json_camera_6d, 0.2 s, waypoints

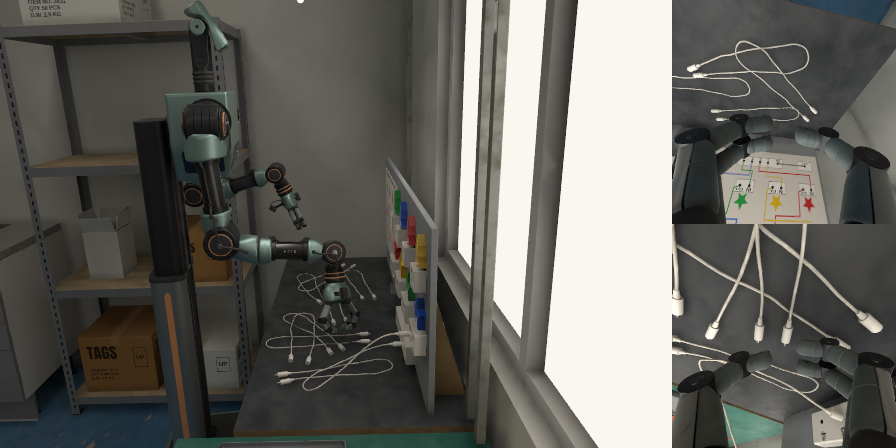R 12 315 1424, 9 100 -1, 80 -6 59, 22, tips 0 -20 130, 12 19 131, -12 19 131. L -131 11 1904, 40 87 29, -12 -26 96, 21, tips 0 20 129, 12 -19 131, -12 -19 131. Base. Camera 740, -3 -96 -27
{"right": {"position": [0.012, 0.315, 1.424], "rotation": [-0.590, 0.064, 0.805, 0.802, -0.064, 0.593], "gripper": 0.022, "thumb": [0.000, -0.020, 0.130], "index": [0.012, 0.019, 0.131], "middle": [-0.012, 0.019, 0.131]}, "left": {"position": [-0.131, 0.011, 1.904], "rotation": [-0.906, 0.423, -0.001, -0.125, -0.264, 0.956], "gripper": 0.021, "thumb": [0.000, 0.020, 0.129], "index": [0.012, -0.019, 0.131], "middle": [-0.012, -0.019, 0.131]}, "base": [0.000, 0.000, 0.000]}

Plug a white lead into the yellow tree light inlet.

{"right": {"position": [0.012, 0.319, 1.427], "rotation": [-0.495, 0.041, 0.868, 0.868, -0.025, 0.496], "gripper": 0.022, "thumb": [0.000, -0.020, 0.130], "index": [0.012, 0.020, 0.130], "middle": [-0.012, 0.020, 0.131]}, "left": {"position": [-0.131, 0.011, 1.904], "rotation": [-0.906, 0.423, -0.001, -0.125, -0.265, 0.956], "gripper": 0.021, "thumb": [0.000, 0.020, 0.129], "index": [0.012, -0.019, 0.131], "middle": [-0.012, -0.019, 0.131]}, "base": [0.000, 0.000, 0.000]}
